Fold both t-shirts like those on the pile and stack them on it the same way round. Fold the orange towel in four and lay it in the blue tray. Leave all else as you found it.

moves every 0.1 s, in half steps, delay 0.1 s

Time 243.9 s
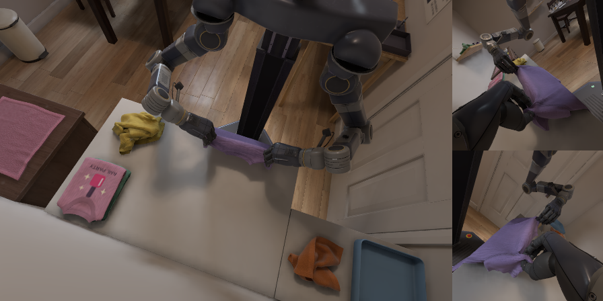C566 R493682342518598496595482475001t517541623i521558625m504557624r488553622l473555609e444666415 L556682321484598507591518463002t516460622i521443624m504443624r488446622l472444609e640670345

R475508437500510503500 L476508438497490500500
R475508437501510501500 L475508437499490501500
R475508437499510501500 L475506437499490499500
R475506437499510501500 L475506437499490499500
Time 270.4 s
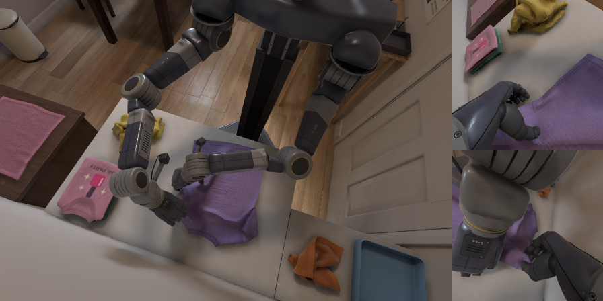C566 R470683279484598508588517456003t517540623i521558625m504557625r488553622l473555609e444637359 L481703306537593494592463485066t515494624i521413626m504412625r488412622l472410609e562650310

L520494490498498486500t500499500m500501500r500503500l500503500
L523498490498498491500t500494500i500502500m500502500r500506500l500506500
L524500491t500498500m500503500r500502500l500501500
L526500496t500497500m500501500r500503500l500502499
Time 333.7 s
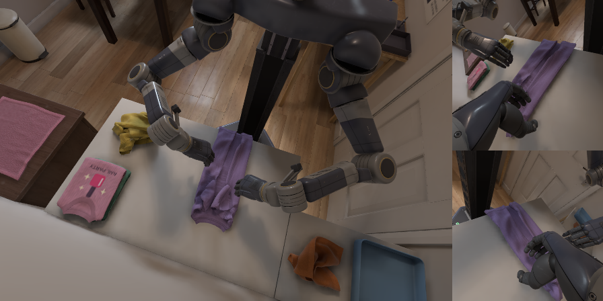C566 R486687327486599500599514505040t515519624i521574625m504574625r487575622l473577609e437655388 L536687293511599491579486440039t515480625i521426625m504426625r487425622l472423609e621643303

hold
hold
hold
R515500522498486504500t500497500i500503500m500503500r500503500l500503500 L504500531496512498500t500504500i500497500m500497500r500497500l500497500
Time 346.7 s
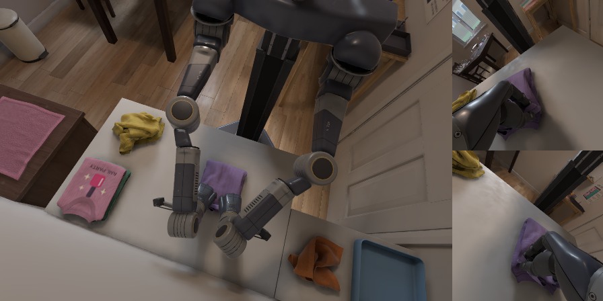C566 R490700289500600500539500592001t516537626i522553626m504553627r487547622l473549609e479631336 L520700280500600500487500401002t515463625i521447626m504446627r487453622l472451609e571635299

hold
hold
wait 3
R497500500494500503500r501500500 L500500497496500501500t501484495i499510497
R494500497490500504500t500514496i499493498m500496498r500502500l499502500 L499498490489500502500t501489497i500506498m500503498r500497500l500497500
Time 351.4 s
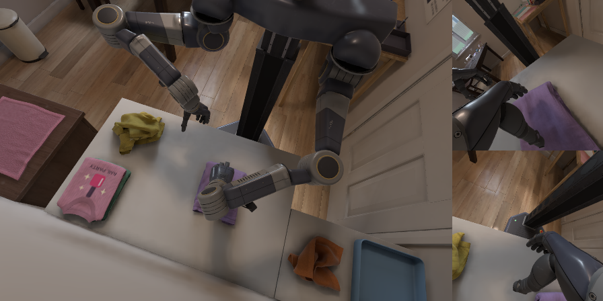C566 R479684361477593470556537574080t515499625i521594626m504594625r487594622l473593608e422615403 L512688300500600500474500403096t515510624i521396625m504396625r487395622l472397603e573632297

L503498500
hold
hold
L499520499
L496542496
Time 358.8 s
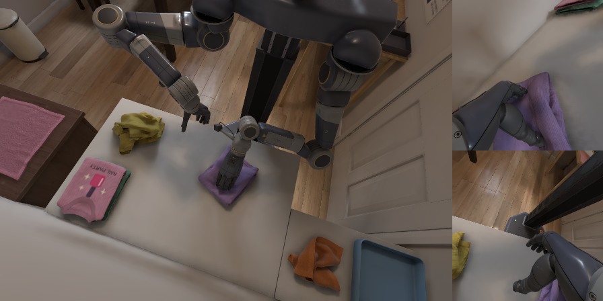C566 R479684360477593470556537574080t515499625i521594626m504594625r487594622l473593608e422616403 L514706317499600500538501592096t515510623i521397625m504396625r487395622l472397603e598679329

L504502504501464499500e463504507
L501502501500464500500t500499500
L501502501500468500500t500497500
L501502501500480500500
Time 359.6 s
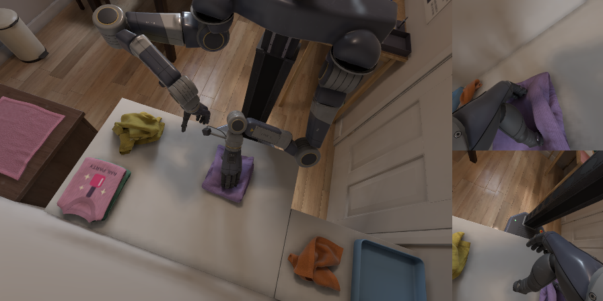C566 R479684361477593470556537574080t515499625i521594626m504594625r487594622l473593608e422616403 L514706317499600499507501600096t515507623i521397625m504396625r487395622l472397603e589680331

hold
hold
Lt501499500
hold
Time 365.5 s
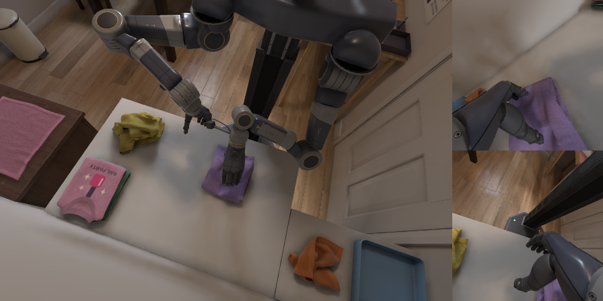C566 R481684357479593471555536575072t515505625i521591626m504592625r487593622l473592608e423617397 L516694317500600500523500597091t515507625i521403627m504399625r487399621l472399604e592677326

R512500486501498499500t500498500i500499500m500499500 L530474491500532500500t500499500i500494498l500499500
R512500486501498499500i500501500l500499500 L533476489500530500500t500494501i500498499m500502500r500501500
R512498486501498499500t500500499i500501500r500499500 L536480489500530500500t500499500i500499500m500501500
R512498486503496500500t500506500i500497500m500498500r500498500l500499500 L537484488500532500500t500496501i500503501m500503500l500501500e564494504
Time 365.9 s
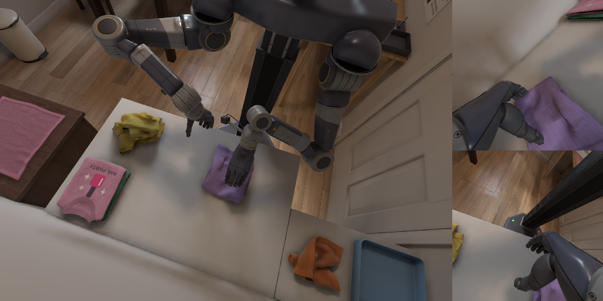C566 R483684354481594473555533577072t515504625i521591626m504591625r487591622l472592608e424618392 L523689314500600500545500589089t515504625i521399625m504400625r487399621l472399604e603677326

R512500486504496499500t500499500i500500499m500499500 L540486488500532500500t500503499i500502500m500501500
R512500486t500504500i500497500m500496500r500498500l500498501 L539488489500530500500i501500500r500501500l500498499
R522500477503498497500t500501500i500501500m500499500r500498500 L537490490500530500500t500501500i500499500l500500501
R540500461506494495500t500506500i500498501m500499500r500497500l500498501 L534492490500532500500t500501500
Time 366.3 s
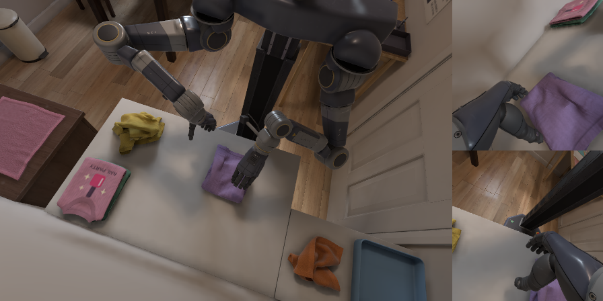C566 R486684351482595475553531579066t515508625i521589625m504588625r487589622l472591608e425619386 L531686312500600500565500576090t515506625i521400626m504401625r488400621l472399604e617675329

R553500449509492495500t500499500i500497500m500498500l500498501e532512414 L534494490501532499500i500502500
R556502446509492495500t500502500i500498500m500499500r500496500l500497500e539506413 L534496490501532499500t500501499i500499499
R558504447510492493500t500500499m500496500l500496500 L533494492500530497500t500499500m500501500
R557506450510490493500t500500499m500499500r500496500l500496500 L534494493500530497500t500494501i500500501m500502500r500501500
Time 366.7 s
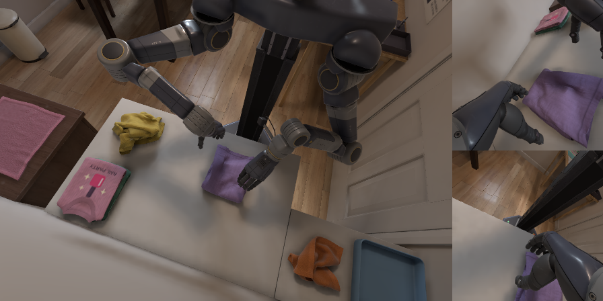C566 R497685340488597481550523583062t515510625i521587626m504587625r487585622l473587609e434621367 L538685309501600500581499558090t515506624i521400625m504401625r488400621l473402606e628671331

R556510452512488492500t500505500i500497500m500498500r500497500l500497500 L537494493500532497500t500499500i500502500m500501500
R553514451515488492500t500503501m500496500r500497500l500497500e558520433 L538496495500532497500i500501500
R552522456515488492500t500505501i500496500m500495500r500496500l500496500e561520439 L538496495500530497500t500499500i500501500
R550536463515488492500t500503500i500496500m500495500r500496500e562526446 L538496495501530499500t500501500l499499500
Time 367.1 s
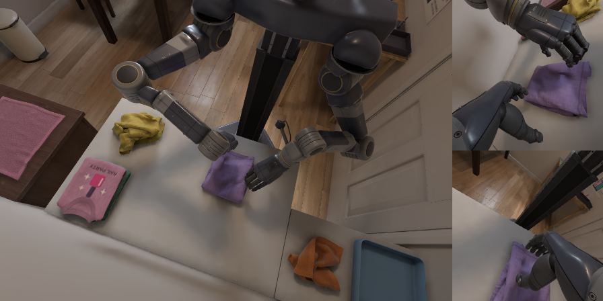C566 R510688329494599490544511589055t515513625i521584626m504583625r487581622l473583609e447626353 L546684308503600499593498537087t515504625i521401625m504402625r488401621l473402606e637666334

R539550472515488492500t500503500i500496500m500495500r500496500l500497500e557534459 L538498497502532496500i500502500
R526562481513490494500t500502500i500496500e549542474 L537496499502532496500i500500499r500501500
R515558492509494495500i500495500e533532486 L534496502500532497500t500498500i501500500m500501500
R506542500t500504499i500498499m500499499 L531498501500532497500t500492501i500502501m500502500
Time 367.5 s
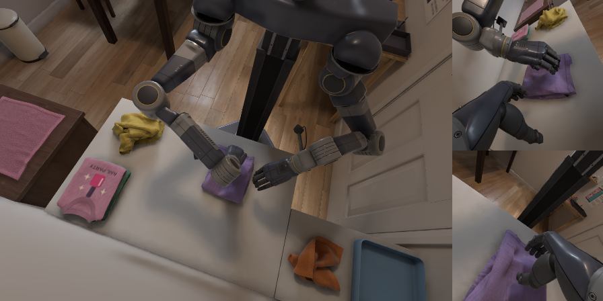C566 R518700324500600502537499593047t515516625i521579626m504577625r487577622l473579609e457634346 L555683307505600500599495514087t515505625i521402625m504402625r488401621l472402605e644662335

R499526501t500509498i500496499m500497499 L528498504500530497500t500499500i500502500m500501500e517478495
R497520503t500499500i500499500m500499500 L527498505500530497500t500502499i500500499l500499499
R502514511m500501501 L524498508500532497500i500499499m500499500l500501500
R509506527 L519498509502532496500i500499500
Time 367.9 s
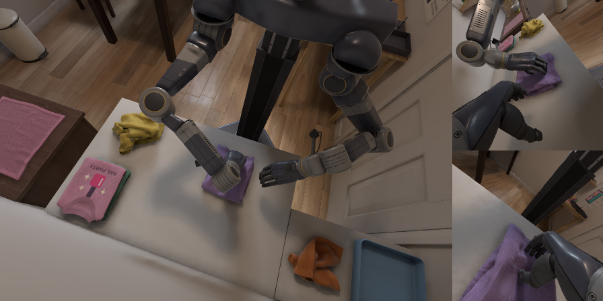C566 R518705324501600502536498593041t515520624i521576625m504575625r487577622l473579609e458636346 L561683307506600498599494491084t515502625i521403625m504404625r488402621l472402605e647658335

R512502540t500497500 L512500513500532494500
R514502545 L508500515499530496500
R515502543t500502500e491504508 L508498517497530497500
R515502543i500499500m500499500r500497500l500496500 L508498520496530496500
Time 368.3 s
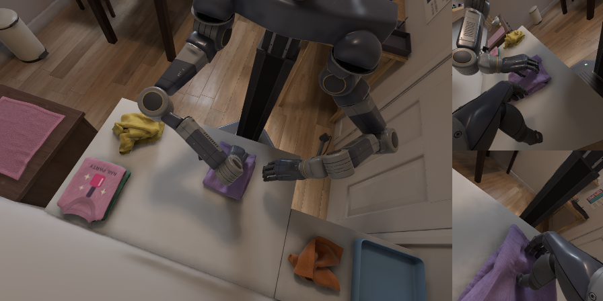C566 R521706331500600501536499593049t515513624i521576625m504577626r487577622l473579609e456637349 L564683310508600496594491467086t515503624i521403625m504403625r488402621l472402605e647656332

R514502542t501508499i500497499m500498499r500494500l500494500 L507502523496530493500
R512502543t501513499i500495499m500497499 L507502526496530493500
R514502545 L507502529495530494500
R514502545i500497500m500497500r500498500l500498500e495506507 L511502530495530494500
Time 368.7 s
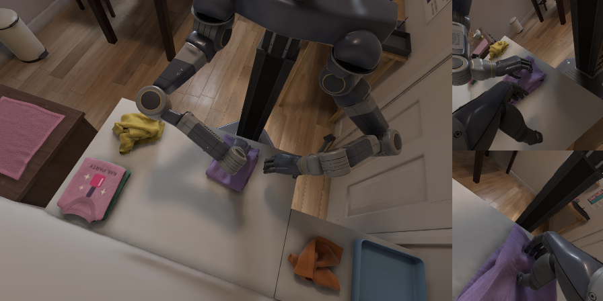C566 R524706340500600501536499593039t515520624i521572625m504574625r487571622l473574609e454639351 L566683314511599491584485447086t515503624i521403625m504403625r488402621l472402605e647653329

R512502543t500504499m500497500r500497500l500496500e496500504 L511502530496530496500
R514502542t500501500r500496500e497506506 L510502532496532496500
R515500543l499497500e498512507 L510504532495532494500
R515500543t500500501e497508506 L511504533496530493500
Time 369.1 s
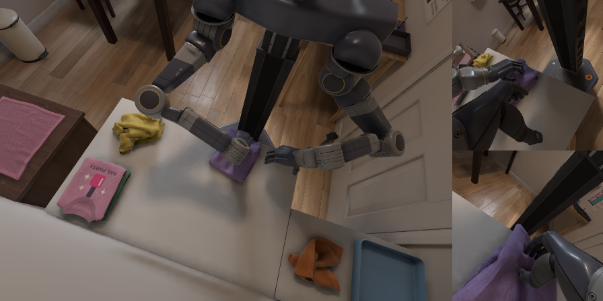C566 R527706348500600501536499593034t515522624i521571625m504571625r487568622l473570609e453640352 L568684320512598484568480429086t515503624i521403625m504403625r488402621l472402605e647651327

R510484534499502501500t500500501i500501500r500501500l499500500 L513504532496530493500
R503460519494502503500t500501500i500501501m500501501r500503500l500503500 L511504530496530496500e499486487
R498450513488504505500t500492500i500510501m500509501r500512500l501511500 L510504529496530496500
R493458520486504505500t500495500i500507501m500507501r500510500l501508500 L509506530494530497500
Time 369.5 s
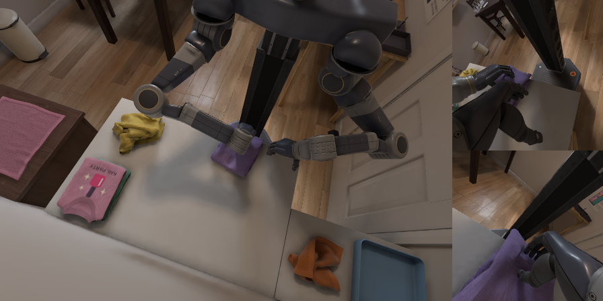C566 R528700354499600498537502593036t515521625i521572625m504572625r487570622l472571609e451636352 L571685327512597478549475417086t515503624i521403625m504403625r488402621l472402605e646649325

R490470531484504506500t500493500i500507500m500507500r500510500l500510500 L506506533494530497500l500499500
R487478542484502506500t500497500m500504500l500508500 L500506535494530497500
R485484549484502506500t500493500i500506500m500506500r500507500l500508500e481476509 L494508535493530498500t500501500m500499500
R483490553485504508500t500495500i500504500m500505500r500504500l500505500e487476506 L493510536494530500500t500500501m499500500l501501500
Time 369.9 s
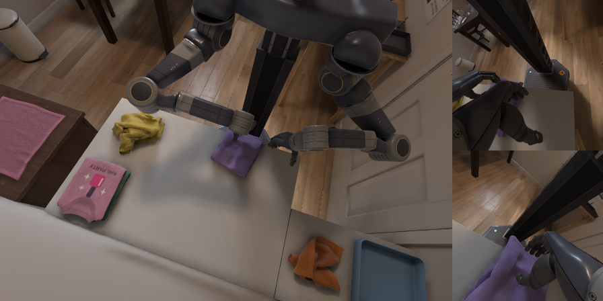C566 R526694360494599486539515591053t515513625i521581626m504581626r487582622l473585610e447631353 L571687333508595471528470409086t515503624i521403625m504403625r488402621l472401605e644648321

R485496549485504508500t500493500i500506500m500506500r500506500l500504499 L491510538494530500500t500501500i500499500m500499500r500499500l501500500
R490500542484502506500t500494500m500505500l500504499 L488510538494530497500l500499500
R491508535484502506500t500492500i500508500m500507500r500508500l500505498 L492508529496524498500
R491514532484502509500t500494500m500504500r500504500l499504499 L497502514
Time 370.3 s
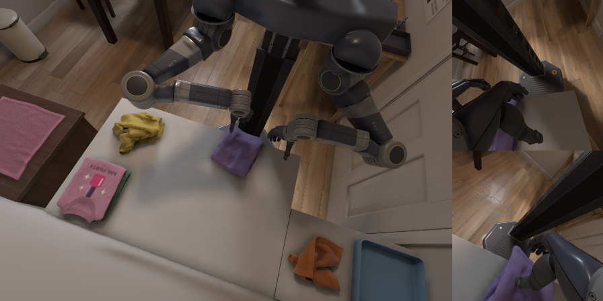C566 R523693369488596474540528587068t515505625i521587626m504588626r487588622l473590609e446628353 L569689340502594466506466406087t515504624i521402625m504402625r488401621l472401605e637649315

R493522531484500509500t500493500i500508500m500508500r500508500l499507497
R496526528483500508500t500492500i500509500m500509500r500509500l500508497
R498520521488502505500l500507497
R498510510 L499500501
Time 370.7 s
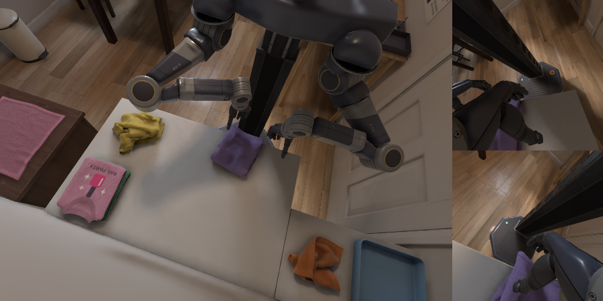C566 R521698375482591463538541582089t515495625i521600626m504598626r487599622l472598605e451630350 L569689341501594466504466406088t515505624i521402625m504402625r488401621l472402606e637649315

hold
hold
hold
hold
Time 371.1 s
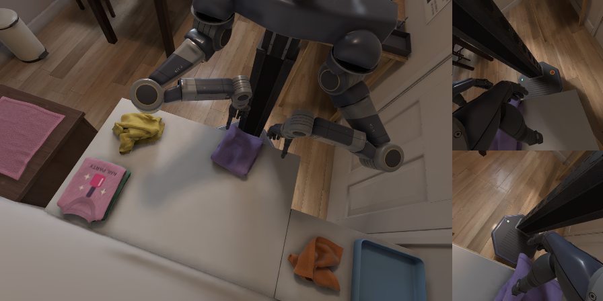C566 R521699375482591462539542582092t515493625i521601626m504600626r487601622l472600605e451630350 L569689341501594466505466406088t515505624i521402625m504402625r488401621l472402606e636649315

hold
L498498504
hold
hold
Rt500499500m500501500r500501500l500501500 L496502504500502500500
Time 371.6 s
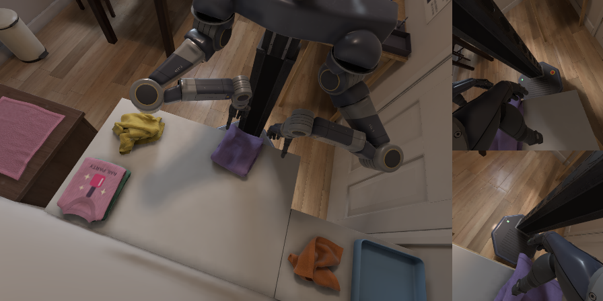C566 R521699375482591462539542582092t515494625i521601626m504600626r487601622l472600605e451630350 L568689341501594466505466406088t515505624i521402625m504402625r488401621l472402606e636649315

R503504500 L478506517497512500500t500501500i500499500m500499500
R504508499t500498500i500501500m500502500r500502500l500501499 L457510533493522501500m500498500r500499500l500498499
R504510499500498500500 L451520542492526500500t500501500
R504512499t500499500i500501500l499503499 L454528542492526500500t500502500i500499500r500498500l500498499
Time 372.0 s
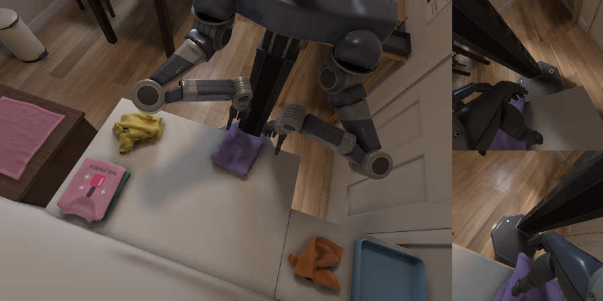C566 R522700374482591462538542582095t515491624i521602626m504602626r487603622l473598605e452631349 L561692347497593462492462408090t515506624i521401625m504400625r488400621l472401605e621652308

R504512499 L460536542491528502500t500501500m500499500
R506510497t500499500i500502500m500502500r500501500l499504498 L466542542494528503500t500501500i500498500m500499500r500498500l500498499
R506510497 L474548537496526501500i500499500m500499500
R506510497499498499500t500498499i500502499r500502500 L482552530499522501500
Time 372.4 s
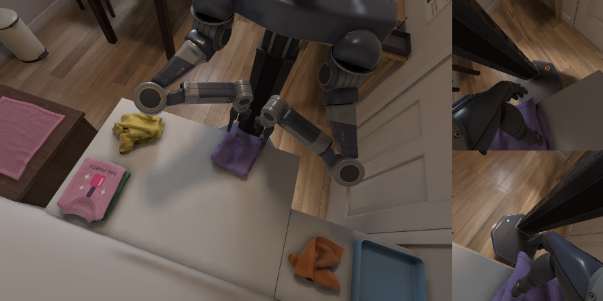C566 R523703374482591462538542582096t515491624i521602625m504604626r487604622l472603603e453633349 L553701355488590459474457413093t515507624i521398625m504399625r487398621l472399604e604656306

R506512497 L489546518501514501500
R506512497t500498499m501502499r500502500l500501500 L497538508
R506510497 L500532503
R506508497m500501500 L500526503500500500500
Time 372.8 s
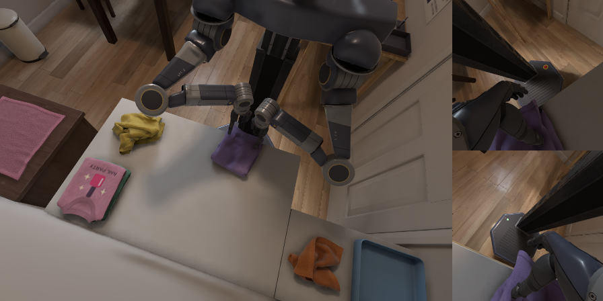C566 R524706373483591462538542583096t515489623i521600626m504605625r487606622l472602603e454634349 L551710357485591460469458415093t515507624i521399625m504399625r487398621l472399604e603658307

R504506499 L502516509
L506506516
L506500519t501498501
L508500520t501496501
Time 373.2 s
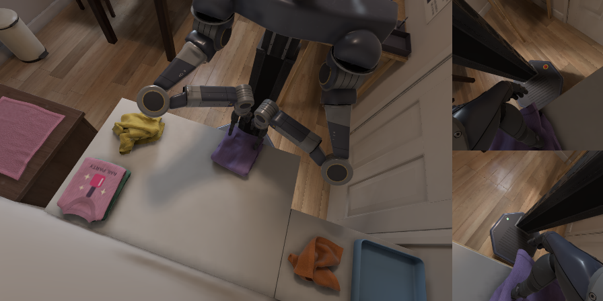C566 R524706372483591462538542582096t515489623i521600626m504605626r487606622l472602603e455635348 L552712360485590460469457415096t515511623i521399625m504399625r487398621l472399604e602659307

L508500520t501495502
L508498517t501496501i500498500m500498500r500498500l500498499
L506488513
L505480506t501498500i500497499m500496500r500497500l500498499
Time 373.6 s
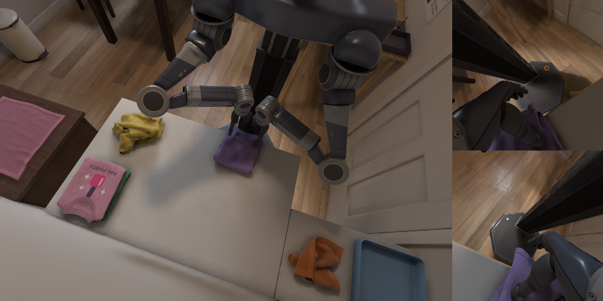C566 R524706372483591462538542582096t515489623i521600626m504605626r487606622l472602603e454635348 L553711363485590460469457415096t515509624i521397625m504398625r487397621l472398603e601661308

L500478492t501500500
L497480481t500502500
L498486489t499503500
hold
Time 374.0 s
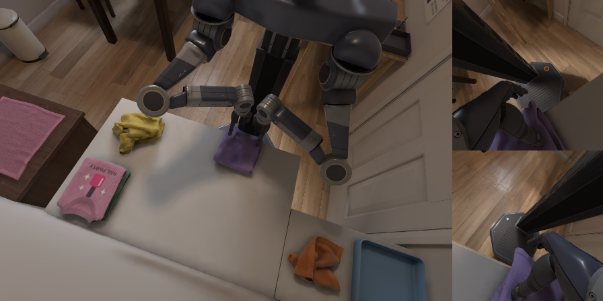C566 R524706372483591462538542583096t515489623i521600626m504605626r487606622l472602603e454635348 L553707361485591460468458415096t516510624i521398625m504395625r487395621l472397603e602659307

hold
hold
L500500500
hold
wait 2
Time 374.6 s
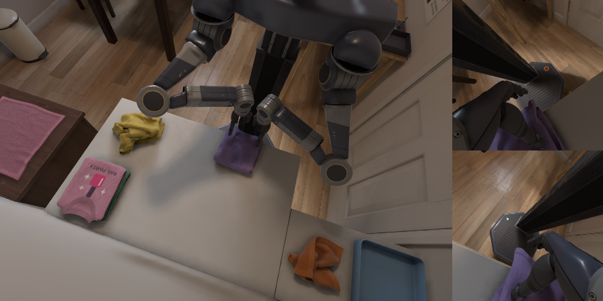C566 R524706372483591462538542582096t515489623i521601626m504605626r487606622l472603603e454635348 L553707360485591460469458415096t515511623i521398625m504395625r487395621l472397603e602659307

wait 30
R491508481494496503500 L495506491494498503500
R485518462488492505500 L490512480488496505500
R483514461485494508500e505482490 L489510473486498505500
R487504468484498506500t500501501i500503499m500499500r500499500l500501500 L489504473484500506500t500499500i500498499m500501500
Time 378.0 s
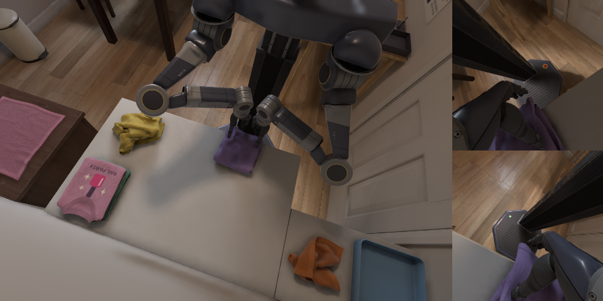C566 R522709367482588456534548581096t515489623i521601626m504605626r487606622l472603603e455632347 L551709357484588455471452417096t515511623i521398625m504395625r487395621l472397603e601658306

R490498471487500506500 L487498471486500505500
R489492473490500504500t500504502i500500499m500497500r500497500l500498501 L489492473490500504500t500497501i500500499m500504500r500504500l500502501
R490482480493500504500t500508502i500501500m501500500r500494500l500497502 L490484480494500503500t500493502m500501500r500507500l500504502
R495476488494500503500t500511502i500499500m500499500 L493476490494500503500t500489502i500501500m500501500l500504502
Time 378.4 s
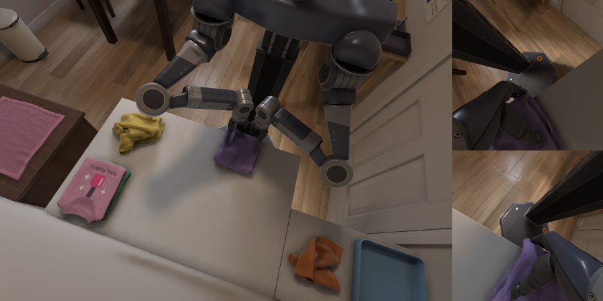C566 R519708360479583448532556577095t515491624i521599626m504603626r487603622l472602604e454629347 L549708350481583447473444422094t515509624i521402626m504397625r487397621l472398604e601656305

R499474496t500514502i500498500m500499500 L497472497t500487502i500501500m500502500
R500474503t501506501i500501500m500499500 L501472501t500495501i500498500m500501501
R499476501t500494498i500504499m500497500r500498500l500497501 L501476501t500502499i500492498m500507500r500506500l500501501
R500482500t500496498i500496499m500489500r500492500l500493503 L500482500t500500498i500491498m500509500r500510500l500505503
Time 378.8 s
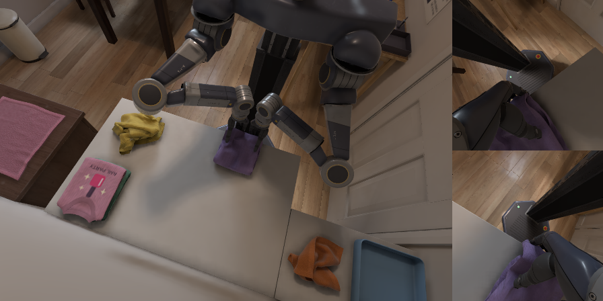C566 R519702359478582447531557576081t515504626i521598627m504603626r487599622l472600605e454626347 L548702349481582446473442423082t515498626i521403627m504399626r487402621l472401605e599655304

R500490497t500504499i500494499m500489500r500489500l500495502 L499490499t500496498m500511499r500506500l500507503
R499494496t500509499i500492499m500489500r500489500l500494502 L497496497t500503499i500501500m500499499r500498500l500502501
R499494496t500509499i500492499m500490500r500496500l500494501 L497496497t500497501i500507501m500501500r500499500l500502501
R499494499t500502500i500497500m500495500r500496500l499497500 L499494499t500495500i500504500m500505500r500505500l500508502
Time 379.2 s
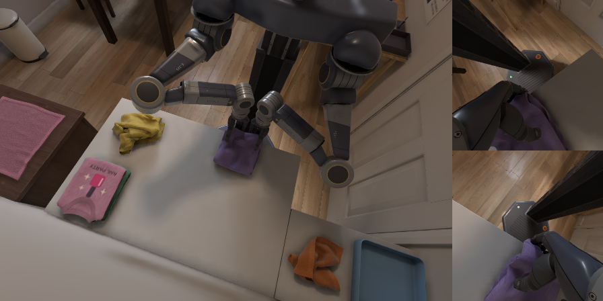C566 R519700358478582447531557576068t515507625i521590626m504590626r487587622l473587610e453625347 L548700349481582446473442423079t515498624i521401626m504406625r487407621l472406607e598654303

Rt500502500i500496500m500496500l499500499 Lt500496499i500504498m500510500r500505500l500504501
Rt500502500i500499500m500499500r500495500l499500498 Lt500499499m500505500r500505500l500505501
R501500501t500507500i500496500m500499500 Lt500497500i500503498m500504500r500504500l500502500
Rt500501500i501500500 Li500508499
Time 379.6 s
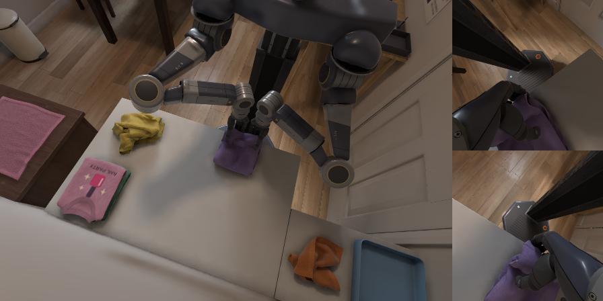C566 R518699358478582447531557576060t515510624i520586625m504585626r487583622l473582610e453624347 L548699348481582446473442423067t515494624i521408626m504414625r487413621l472413609e598654303

Rt500504500i500497500m500497500r500497500l499499499 Lt500495500i501500500r500502500
Rt500498500i500499500m500499500r500502500l500502500 Lt500499500i500502500
Lt500499500i500502500r500505500l500504500
Lt500495500i500506500m500502500
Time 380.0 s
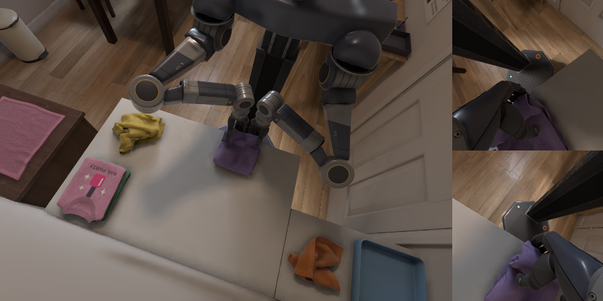C566 R518699358478582447531557576056t515512625i521584626m504583626r487582622l473584609e453624347 L548699348481582446473442423060t515489624i521412625m504416625r488416621l472415609e598654303

Rl500502500 Lt500501500i500504500m500501500r500499500l500499500
Lt500502500
Lm500499500l500497500
Lt500501500
